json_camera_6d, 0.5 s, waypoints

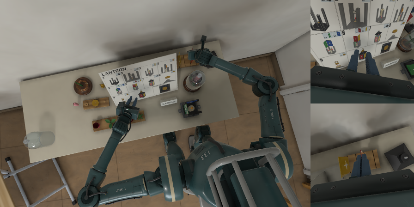R 229 -311 1065, -8 -40 91, 99 -15 2, 1. L -121 -23 982, 21 -66 72, 97 25 -5, 19. Base. Camera 1922, 0 -11 -99
{"right": {"position": [0.229, -0.311, 1.065], "rotation": [-0.131, -0.902, -0.411, 0.988, -0.154, 0.022], "gripper": 0.001}, "left": {"position": [-0.121, -0.023, 0.982], "rotation": [0.147, -0.705, -0.694, 0.967, 0.251, -0.050], "gripper": 0.019}, "base": [0.000, 0.000, 0.000]}

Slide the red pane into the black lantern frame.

{"right": {"position": [0.296, -0.227, 0.924], "rotation": [-0.518, -0.735, -0.437, 0.794, -0.604, 0.075], "gripper": 0.000}, "left": {"position": [-0.121, -0.023, 0.982], "rotation": [0.147, -0.705, -0.694, 0.967, 0.251, -0.050], "gripper": 0.019}, "base": [0.000, 0.000, 0.000]}
